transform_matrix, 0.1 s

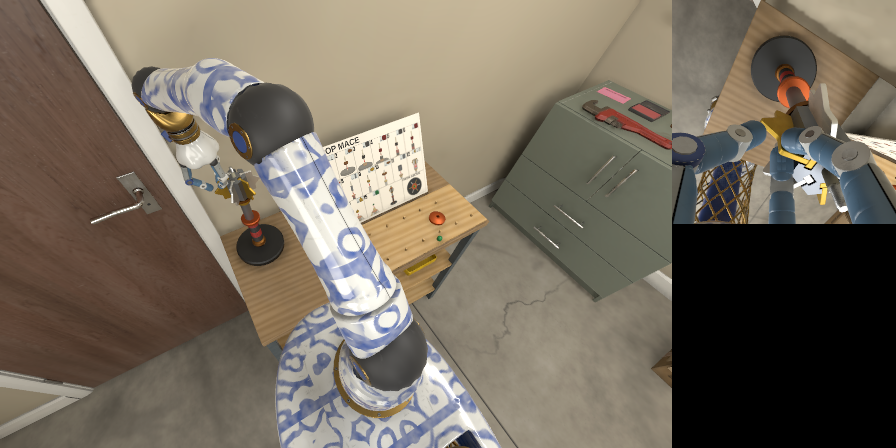R 594 128 332, 1 -11 -99, 0 -99 11, 10, tips 0 -24 146, 7 2 147, -8 2 147. Base. Head -29 54. Camera 4 116 867, 51 -28 -81, -48 -88 0
matrix: 1.000 -0.004 0.012 0.594 -0.002 -0.994 -0.113 0.128 0.012 0.113 -0.993 0.332; gripper: 0.010; thumb: 0.000 -0.024 0.146; index: 0.007 0.002 0.147; middle: -0.008 0.002 0.147
base: 0.000 0.000 0.000
head: -0.499 0.948

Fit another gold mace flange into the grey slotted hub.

matrix: 1.000 -0.004 0.013 0.594 -0.003 -0.994 -0.113 0.129 0.013 0.112 -0.994 0.332; gripper: 0.009; thumb: 0.000 -0.023 0.146; middle: -0.007 0.002 0.147
head: -0.498 0.946
